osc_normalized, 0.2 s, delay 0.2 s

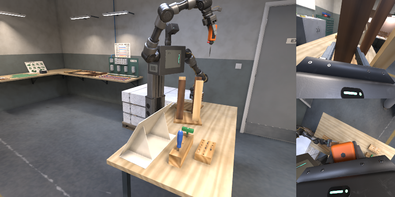R 538 -38 734, 21 38 -90, 88 -47 0, 42. L 373 78 172, 62 -78 2, -78 -62 1, 60. Base. Camera 1227 -1205 636, -74 60 -30, 63 78 1

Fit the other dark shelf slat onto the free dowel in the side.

[0.000, 0.000, 0.000, 0.000, 0.000, 0.000, 0.42, 0.001, 0.000, 0.029, 0.000, 0.000, 0.000, 0.10, 0.000, 0.000, 0.000]
